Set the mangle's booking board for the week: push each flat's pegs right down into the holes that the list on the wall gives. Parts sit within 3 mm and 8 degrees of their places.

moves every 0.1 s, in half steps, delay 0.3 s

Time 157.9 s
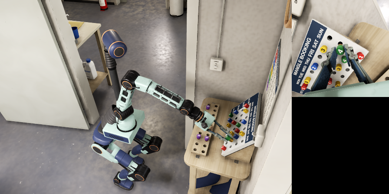C543 R582796468575558468434557451024e454727527

hold
R514514494
R528526488502498498500
R532528488
R524516488
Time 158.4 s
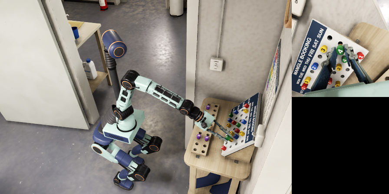C543 R582796468575558468434557450024e454727527

R522514492
R522518490
R524520490
R524522488
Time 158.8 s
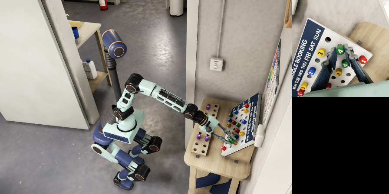C543 R588801465575558469435558450024e459730522

R520518490
hold
R506508496
R500504500
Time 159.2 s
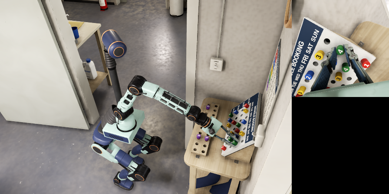C543 R592804464575558469435558450024e464733520

R498502500
hold
hold
R498502500500502502521
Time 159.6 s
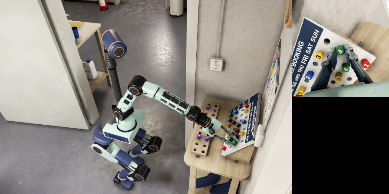C543 R592804464575558469435558450024e464733520

hold
R500502500500500500500
hold
hold
hold
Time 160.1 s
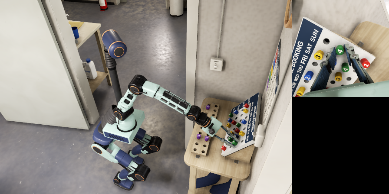C543 R592804464575559468434557451033e464733521

R488490506502500502500
R468474516502500506500
R456468540504500512500e462476528
R460478570508500520500e470478540
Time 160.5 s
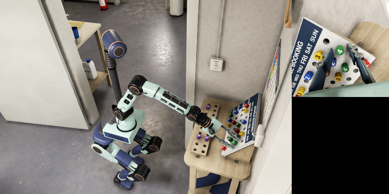C543 R592804464575558468435557451045e464733521

R470492590510500524500
R482504602512500526500
R488512602512500528500
R490514604512500528500
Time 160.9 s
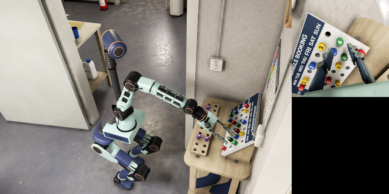C543 R584799472570565471430553452045e457728527

R490512606512500528500
R490512606512500528500
R492514604512500528500
R492516604512500526500
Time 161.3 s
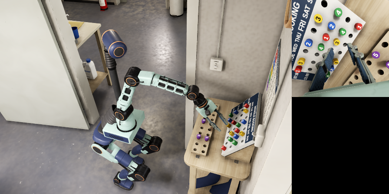C543 R581800495555580477420542457045e458727534

R492516604512500526500
R490514604512500526500
R490514604512498528500
R490516604512498528500
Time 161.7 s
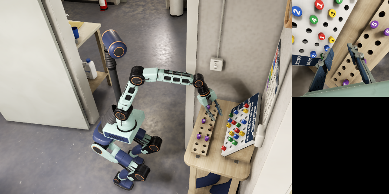C543 R579803518538591484413529460045e464729538

R492522600512500526500
R492530598512500526500
R494538574510500522500
R498546544508500516500
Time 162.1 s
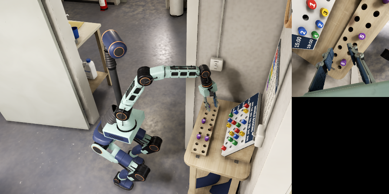C543 R576806540518598492409514461045e475734541

R500538520506500510500
R500520506
hold
hold
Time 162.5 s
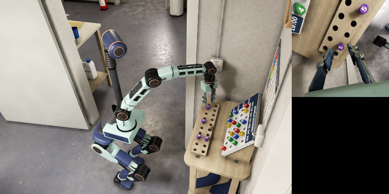C543 R575814557502600498407501462045e486742545

hold
R500520498
R500538498
R500540498
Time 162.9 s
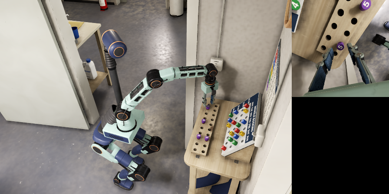C543 R575816557500600500407500462045e487743545

R500528498
R500514500
hold
R500500500
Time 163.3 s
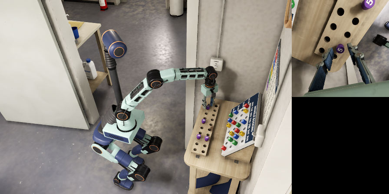C543 R575823557500600500407500462045e488743544

hold
R500500500500500500460
R500500500500500500460
R500500500500500500460
R500500500500500500463
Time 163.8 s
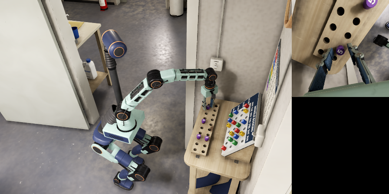C543 R575824557500600500407500462045e488743544

hold
hold
R500494500
R500470500498500498500
